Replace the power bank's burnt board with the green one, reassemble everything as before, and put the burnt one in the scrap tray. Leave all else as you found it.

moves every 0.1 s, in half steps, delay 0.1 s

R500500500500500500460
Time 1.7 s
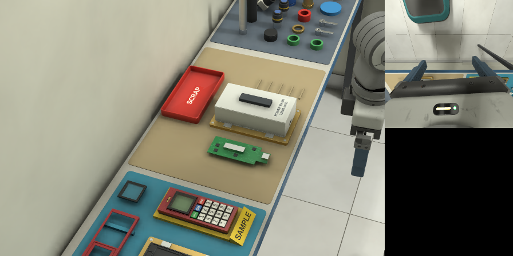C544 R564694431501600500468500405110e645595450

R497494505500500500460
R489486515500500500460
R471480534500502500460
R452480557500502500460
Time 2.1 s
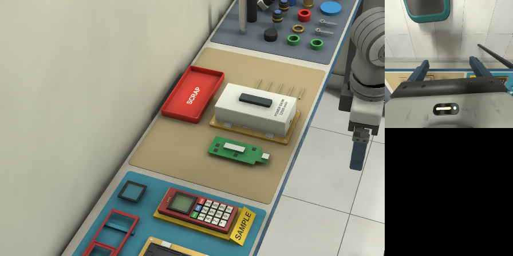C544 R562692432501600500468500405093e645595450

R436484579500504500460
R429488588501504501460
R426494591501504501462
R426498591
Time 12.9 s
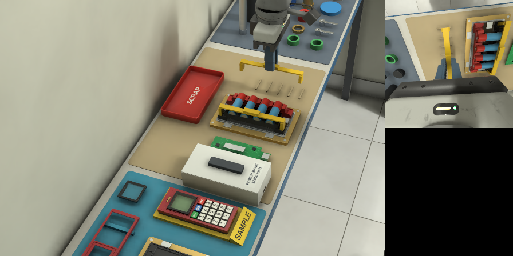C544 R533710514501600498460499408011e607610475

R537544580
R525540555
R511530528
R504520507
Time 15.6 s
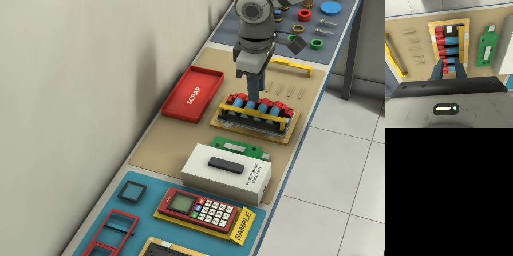C544 R521710486502600500460500408026e601611465

R494528481
hold
R500506500
hold
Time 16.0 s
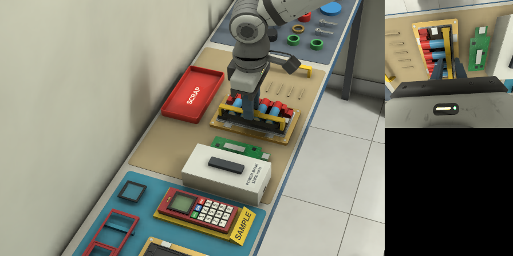C544 R519715480502600499460500408026e598613464

hold
hold
R500498500500500500474
hold
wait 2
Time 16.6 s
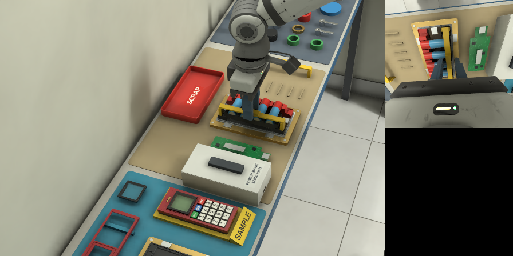C544 R518715480502600499460500408025e598613464

hold
hold
R500494500
R500484500
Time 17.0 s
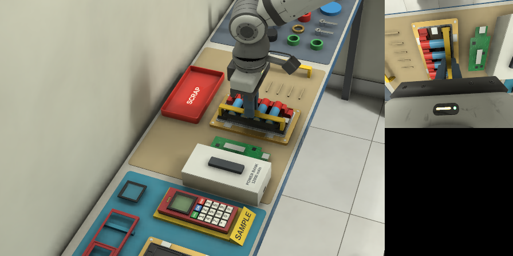C544 R518715480502600499460500408011e598613464

R501470499
R501454499
R499468487
R496492469
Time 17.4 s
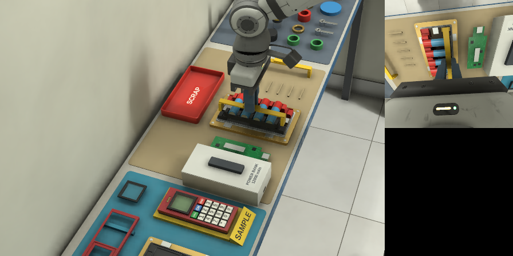C544 R519710480502600499460500408011e600612463

R496516450
R496536445
R497546455
R499544474
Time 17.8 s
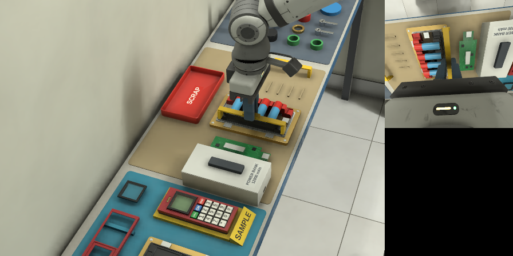C544 R518712472502600499460500408011e599612460

R500536492
R500526500
R501516501
hold
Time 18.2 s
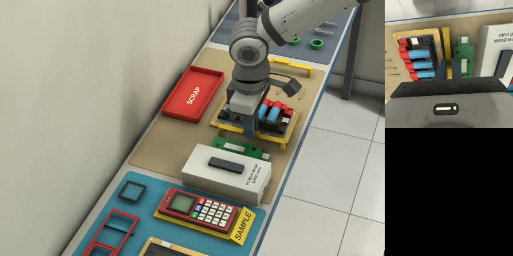C544 R518719469502600499460500408011e596614459

hold
R500502500
hold
R500502500500500500515
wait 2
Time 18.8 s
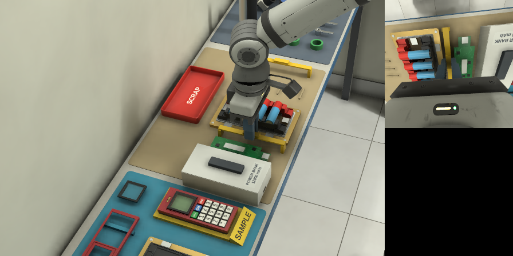C544 R518720469502600499460500409012e596614459

hold
R500496500
R500488500
R500478500
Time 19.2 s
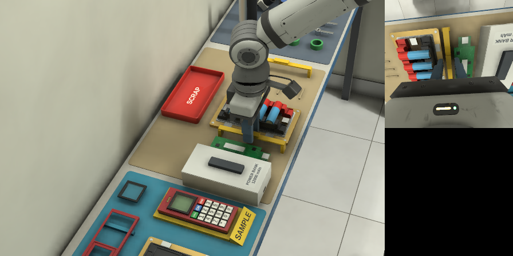C544 R518720469502600499460500409026e596614459

R500470500
R500472500
R500482500
hold
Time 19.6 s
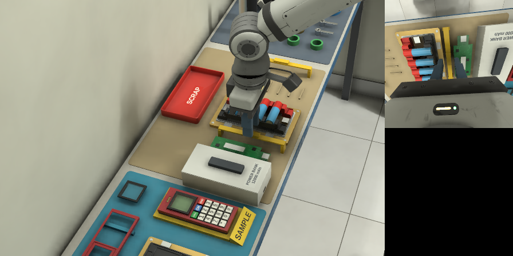C544 R517715469502600499460500409026e598613459

hold
hold
R503496503500500500540
R505490506500500500540
R516488515500500500540
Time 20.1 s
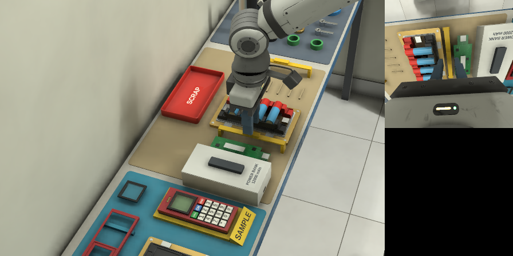C544 R518714469502600499460500409026e598612459

R527490527500500500540
R538494539500500500536
R546498545
R546504545
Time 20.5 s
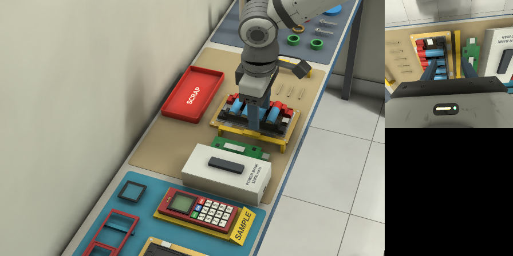C544 R523712475502600499460500409062e602610461

R540508539499500501500
R527514527
R516516515
R505516506
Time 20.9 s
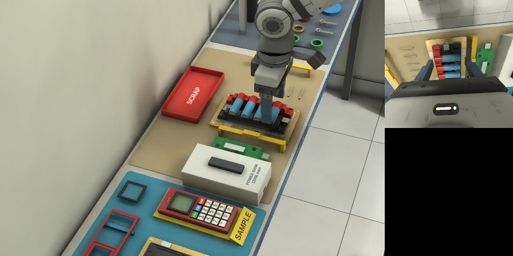C544 R530714482501600498460499409075e607607464

R501514501
hold
R500504500
hold
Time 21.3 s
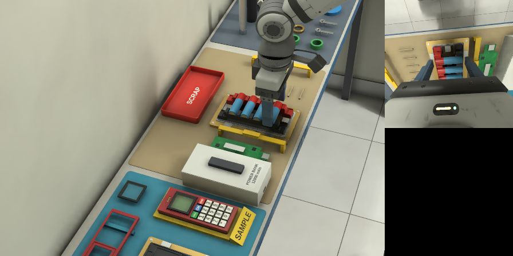C544 R531717482501600498460499409075e606608464

hold
R500500500500500500460
R500500500500500500460
R500500500500500500460
R500498500500500500460
R500498500500500500460
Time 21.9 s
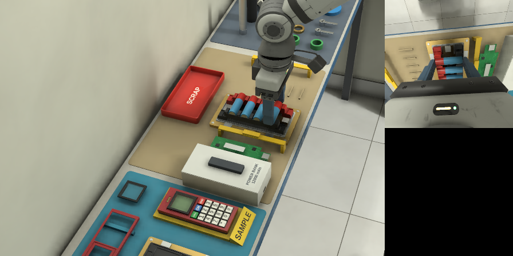C544 R531717482501600498460499409064e606608464

R500498500500500500490
R500492500500500500490
R500480500500500500490
R504470507
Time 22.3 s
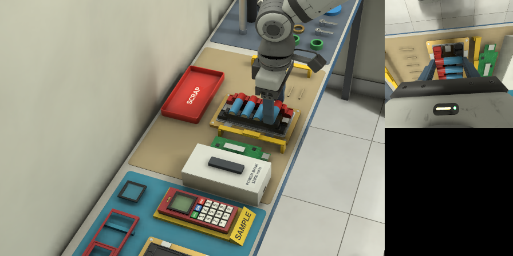C544 R531716482501600498460499409064e606608464

R515466519
R527476543
R545494568
R555516585
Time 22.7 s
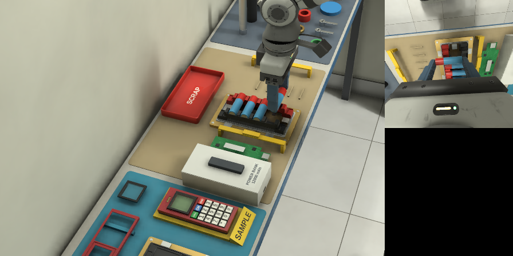C544 R534711488501600498460499408064e610606465

R557530591
R551538578501500499500
R537544556
R520542531
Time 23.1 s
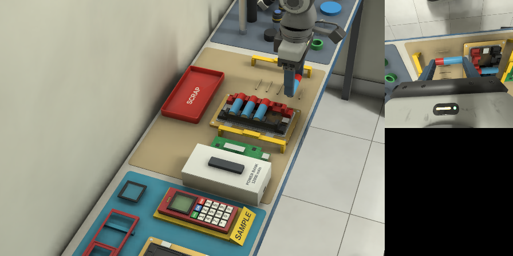C544 R545717504501600498460498409064e614606471

R508532512
R503518503
R500506500
hold
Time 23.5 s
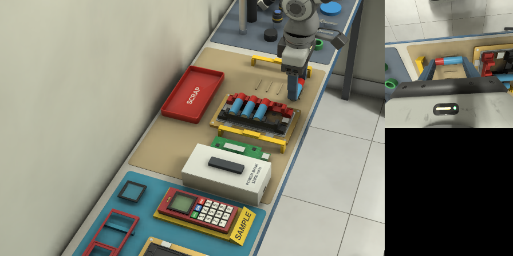C544 R547723507502600498460499408064e612607474

hold
hold
R500500500500500500511
hold
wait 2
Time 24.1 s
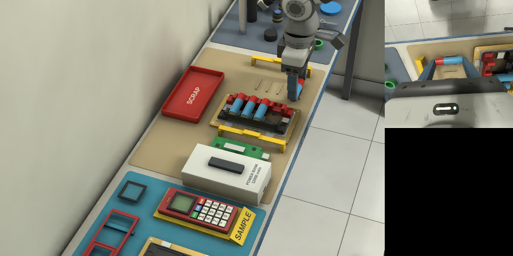C544 R546723507502600498460499408068e611607474

hold
hold
R501494499
R501482499
R493470493
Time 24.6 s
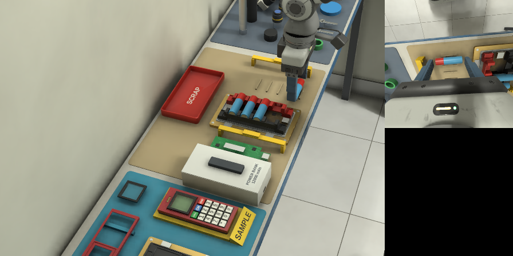C544 R547722507502600498460499408075e612607474

R478462479
R460464461
R441470443
R431478433
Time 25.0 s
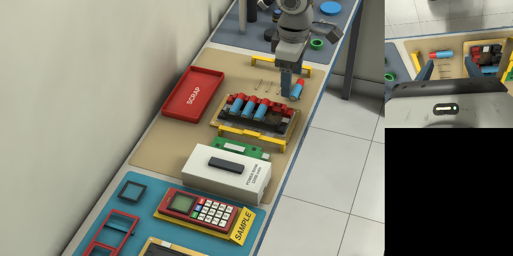C544 R541715502502600498460499408075e613606471

R426488427
R433498434
R446510446
R465516467
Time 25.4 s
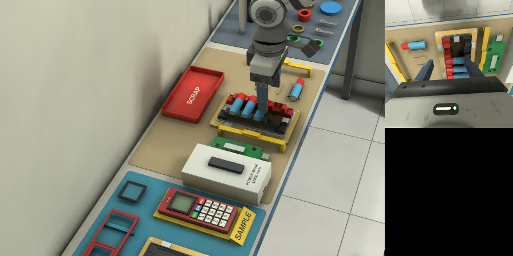C544 R527713488502600499460500408075e605609467

R485520484
R497516497
R501510501
hold
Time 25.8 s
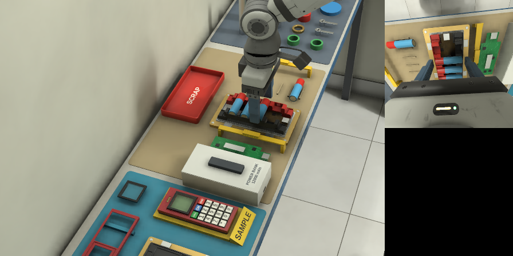C544 R524717485502600498460499408075e601611466

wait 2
R500500500500500500460
R500500500500500500460
R500500500500500500460
hold
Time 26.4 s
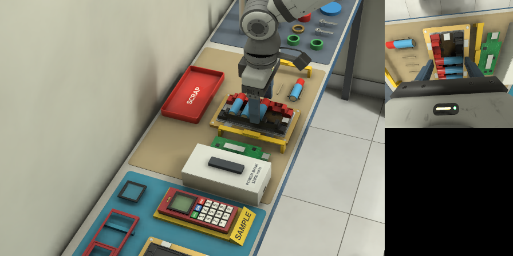C544 R524717485502600498460499408070e601611466

R501498499500500500460
R501498499500500500490
R500492500501500501490
R500480500500500500490
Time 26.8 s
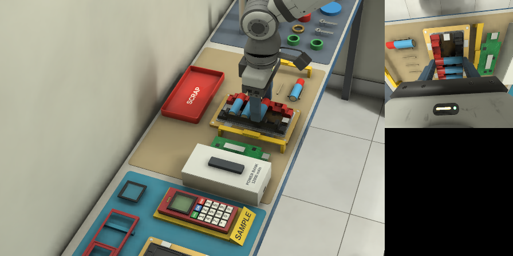C544 R524717485502600498460499408064e601611466

R505470509
R513466521
R529476544
R546492566
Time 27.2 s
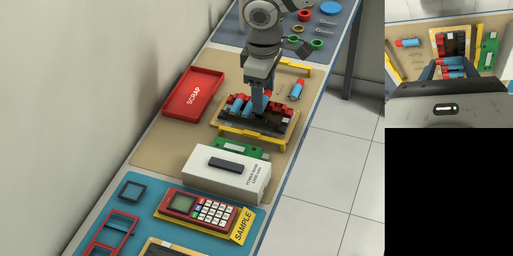C544 R526711488502600498460499408064e604610466

R556516584
R559530590
R550540576
R537544556
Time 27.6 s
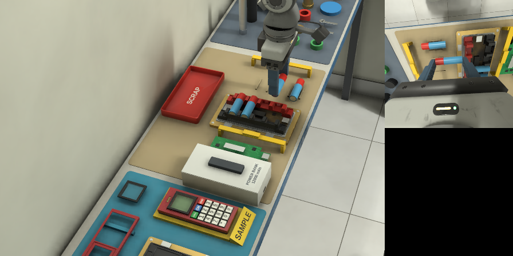C544 R537715504502600498460499408064e608608472

R521542529
R509532513
R503518503
hold
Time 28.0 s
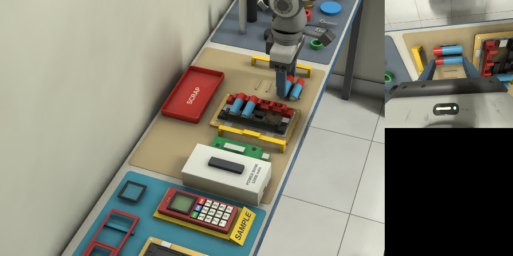C544 R541722510502600498460499408064e608610476

hold
R500500500500500500511
hold
hold
hold
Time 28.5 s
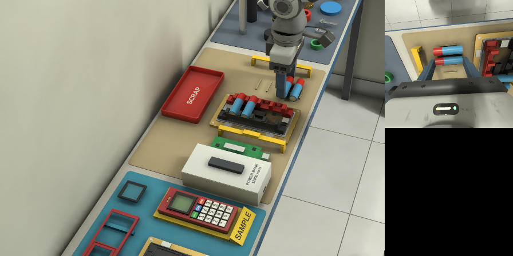C544 R540723510502600498460499408071e607610476

R500498500
R500488500
R497476497
R487464485
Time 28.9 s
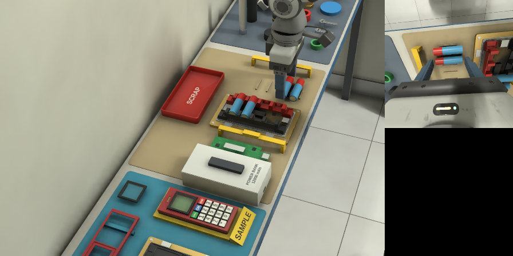C544 R540722510502600498460499408075e607610476

R472462472
R452466452
R434472438
R425482428
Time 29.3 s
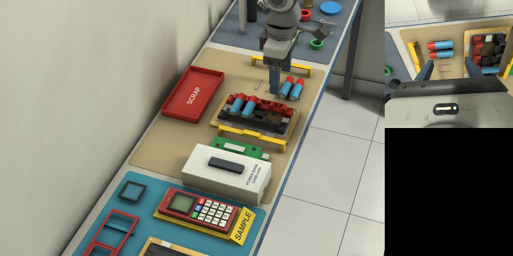C544 R535715505502600498460499408075e608609473

R427492428
R438504440
R454514455500500503500
R476520476
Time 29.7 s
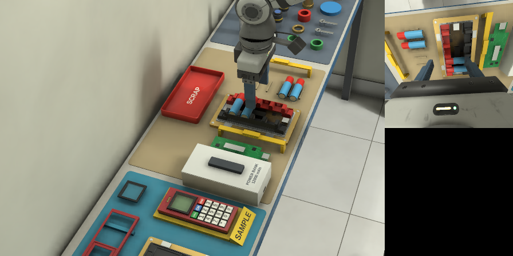C544 R521713491502600499460500408075e600613468

R492520491
R500514500
hold
hold
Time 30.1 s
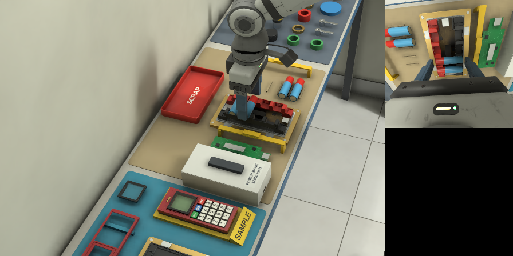C544 R518717488501600499460499408075e597614467

R500498500
hold
R500500500500500500460
R500500500500500500460
R500500500500500500460
R500500500500500500460
